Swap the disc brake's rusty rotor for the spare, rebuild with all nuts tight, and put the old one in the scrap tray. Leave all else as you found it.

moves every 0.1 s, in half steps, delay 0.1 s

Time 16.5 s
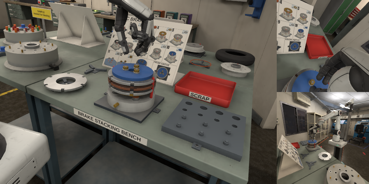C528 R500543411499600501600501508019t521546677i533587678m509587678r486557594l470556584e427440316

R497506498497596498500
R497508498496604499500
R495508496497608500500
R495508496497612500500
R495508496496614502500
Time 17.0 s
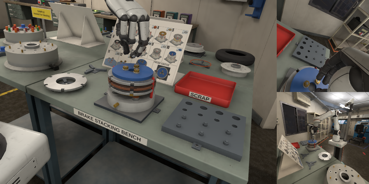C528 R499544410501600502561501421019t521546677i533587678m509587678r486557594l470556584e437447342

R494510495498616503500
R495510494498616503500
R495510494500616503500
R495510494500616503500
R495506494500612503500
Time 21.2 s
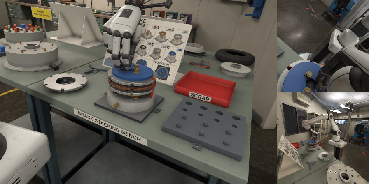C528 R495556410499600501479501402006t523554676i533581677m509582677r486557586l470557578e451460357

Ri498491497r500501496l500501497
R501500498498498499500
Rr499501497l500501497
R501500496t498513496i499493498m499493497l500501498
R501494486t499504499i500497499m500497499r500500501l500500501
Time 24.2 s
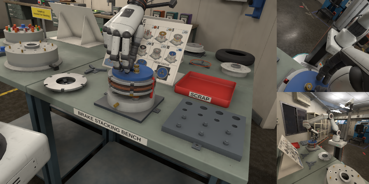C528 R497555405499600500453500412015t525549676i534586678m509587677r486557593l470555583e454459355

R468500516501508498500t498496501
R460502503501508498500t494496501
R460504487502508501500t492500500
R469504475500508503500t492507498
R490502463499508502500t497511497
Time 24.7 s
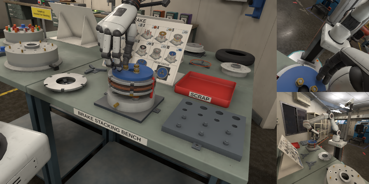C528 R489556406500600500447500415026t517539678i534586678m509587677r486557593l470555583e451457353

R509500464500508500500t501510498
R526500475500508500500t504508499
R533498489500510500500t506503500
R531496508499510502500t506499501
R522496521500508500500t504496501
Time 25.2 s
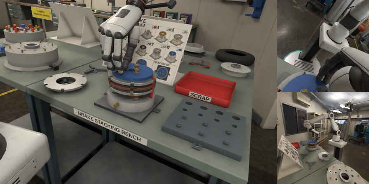C528 R495555402500600500440500420011t522554675i534586678m509587677r486557593l470555583e455458352

R506498529500508500500t501494502
R487498530500508500500t498494501
R473498523501508498500t497495501
R462500511503508500500t493495501
R458504493502508501500t492499500
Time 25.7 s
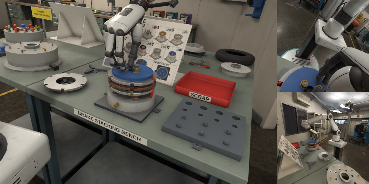C528 R493555408500600500434500425025t526540678i534586678m509587677r486557593l470555583e455460355

R464504478500508500500t493506498
R483502465500508500500t497510498
R503500462502508501500t502510498
R521498471500508503500t504508499
R532498484499508502500t507503500
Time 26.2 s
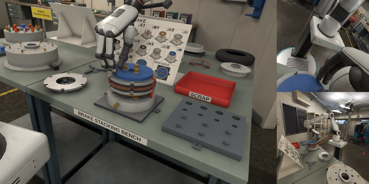C528 R490556402500600501429500430014t517551675i534586678m509587677r486557593l470555583e454456350

R532498501500510500500t506498501
R524496515500510500500t504496501
R511496528500508500500t501493502
R495498534500508500500t498493502
R477500528501508498500t496493502
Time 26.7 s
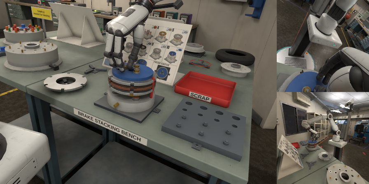C528 R495555406499600500423499437016t528549676i534586678m509587677r486557593l470555583e458460354

R464500518501506498500t493495501
R460500500500506500500t492501499
R465500484500508500500t494506498
R478500469502510501500t498509498
R495500464502508501500t502509498
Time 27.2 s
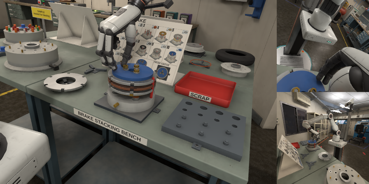C528 R487555407500600500418500442023t515542677i534586678m509587677r486557593l470555583e455457351

R515498466500508500500t505508499
R528498476500510500500t507503500
R534496495500510500500t507499501
R529496511500508500500t504497501
R515496526500508500500t501494502
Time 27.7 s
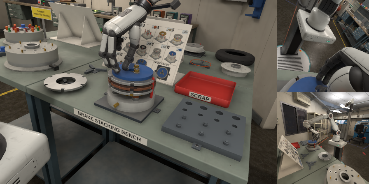C528 R494555403500600500414500449013t524552675i534586678m509587677r486557593l470555583e458458350

R503498532500508500500t498494501
R505500526496504505500t496495501
R511502518496500509500t494496501
R508504509497500508500t495499500
Rt498500500l500500501
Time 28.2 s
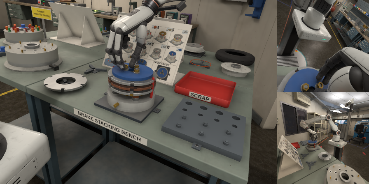C528 R496555409495600497412494452020t521545677i534586678m509587677r486557593l470555583e463464356

Rt500501500
Rr499500501
R498498496
R492498491502500494500
R481498489506500489500
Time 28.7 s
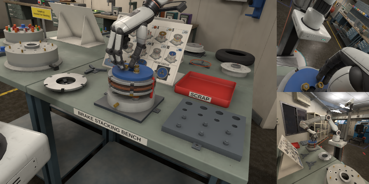C528 R496555409496600498412496452019t521546677i534586678m509587677r486557594l470555584e462463354

R471496499506500492500
R466498509t500503499
R465500504t500507498
R465502487t500509498
R478500469t502510498
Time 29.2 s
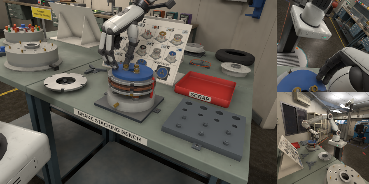C528 R488555409500600500412500452023t517542677i534586678m509587677r486557594l470555584e456458351

R494500461t505509498
R516498465t506505499
R529498474t505500500
R532496494t500497501
R530496510t499496501
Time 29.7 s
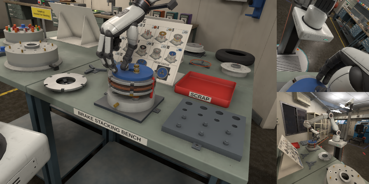C528 R492555403500600501412500452014t523551675i534586678m509587677r486557594l470555584e457456348

R518496523t498496501
R502498531t497495501
R483498533t496495501
R469500525t493496501
R461502506t492502500
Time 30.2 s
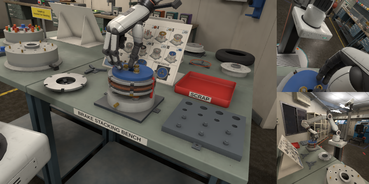C528 R492555409500600500412500453026t523539678i534586678m509587677r486557594l470555584e458460353

R462502487t495507499
R477500471t499509498
R493498462t503509498
R513498465500500500500t505507499
R526498475t507502500
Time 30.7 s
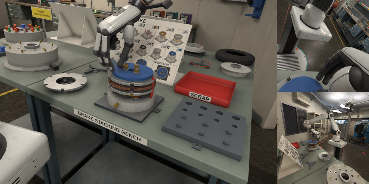C528 R488555404500600501412501452014t518551675i534586678m509587677r486557594l470555584e455455348

R533498492t505498501
R530496510t503496501
R517496525t501496501
R506498532t499496501
R507500528496500505500t497496500
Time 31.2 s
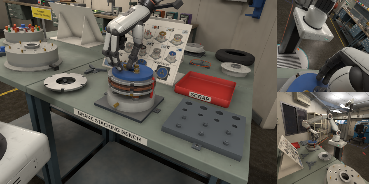C528 R495555407500600500412500452018t526546677i534586678m509587677r486557594l470555584e459460351

R510504517494500511500t495499500
R510504507
R503500500499500502500t499501500
R498498496
hold
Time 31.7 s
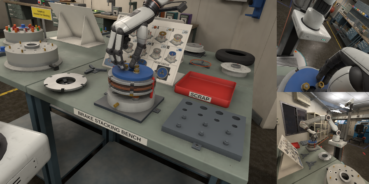C528 R496555409495600497412494452019t521546677i534586678m509587677r486557594l470555584e463464356

R498498499500498500500t500503500i500497500m500498500
R498498499500494500500t500505500i500495500m500496500
R498498499500488500500t500505500i500495500
R498498499500484500500t500505500i500496500m500496500
R500498500500476500500t500502500i500499500m500499500
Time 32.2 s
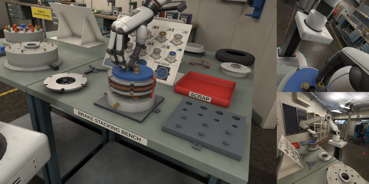C528 R496555409495600497416494445011t522550677i534581678m509584678r486557594l470555584e463465357

R498500499500446500500t500505498i499498499m500498499r500501498l501500499
R497500500500412500500t500509497i499497498m500496498r500500496l501501496
R494498501498394499500r500500496
R494498501498386499500t500509497i500496499m500494498r500500496l501501496
R493496500498384499500r500500496l501501497
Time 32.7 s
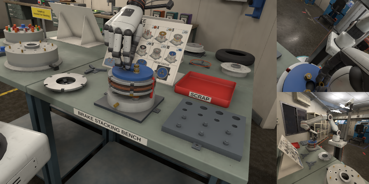C528 R496555410498600495482495402008t522552676i533579677m509583678r486557589l470556580e452462360

R494496498500382497500r500501496l501501497
R495496496500384497500r500501496l500501497
R495496496500388497500
R495494496500416497500i499498499r500501496l500501497
R495490496501456498500
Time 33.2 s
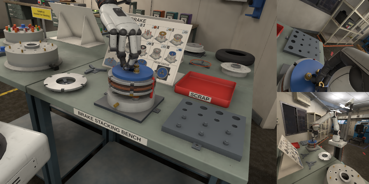C528 R495555410504600496573494432008t522551676i534579677m509583678r486558584l469558576e435448343

R498488496500480500500r500501497l500501497
R500484497500488500500r500502498
R511480488500498500500
R529476474501508498500t500508498r499502498
R553480455501516498500t500506499i500499500m499496498r499502499
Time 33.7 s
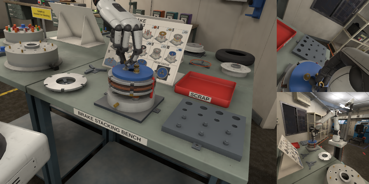C528 R498550407505600497578494438008t522551676i533579677m509583678r486560580l469559573e434445337

R574488438500520500500
R588494425500522500500t500507498
R594496420498524499500t500508498i499498499
R595502419498526499500t500509497i499497499m500495498
R595508419498524499500
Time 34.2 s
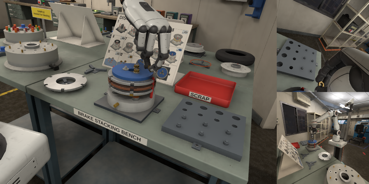C528 R521549387503600496564495423008t522552677i533579678m508583678r486561580l469559573e441445334

R592528423498522499500m500494497
R582552429500520497500
R575572436498516496500
R570582440498514496500
R562584446500512497500
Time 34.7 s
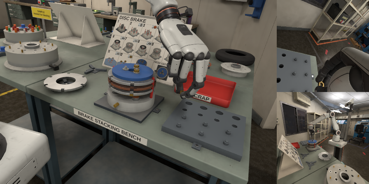C528 R544564369502600495549495413008t522552676i533579678m509583677r486561580l469559573e456451338

R554578450500510497500
R544562461500508497500
R531546471500506497500
R516526485
hold
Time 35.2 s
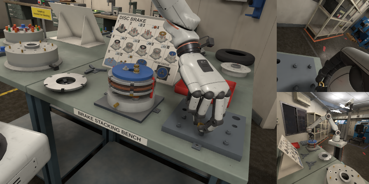C528 R555579359502600495543495410008t522552676i533579678m509583677r486561580l469559573e467458340

R500498500t499508498i500498499m500495498r500500499
Rt499505499i500499500m500496499
hold
Rt499506498m500496498
R497498500
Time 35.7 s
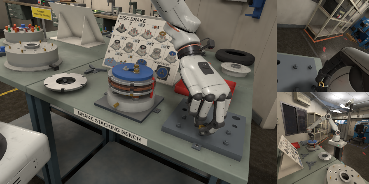C528 R555579359502600495543494410009t521551677i534579678m509583678r486561579l469559572e467458340

hold
R499498502
hold
hold
hold
R503506502
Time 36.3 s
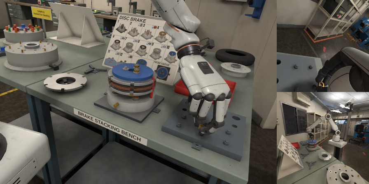C528 R555579360503600495543494410008t521551676i534579678m509583678r486561579l469559572e467458341

R507516508
R504518505
R500514500
R498508499
R498506499
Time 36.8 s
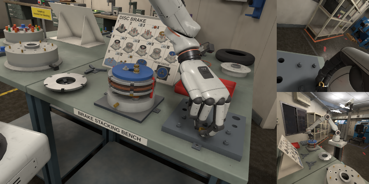C528 R557583361502600495543494410008t521551676i534579678m509583678r486561579l469559572e469460342

R498504499
R498504499
hold
Rt500507498i499498499m500494498
Rt500508498
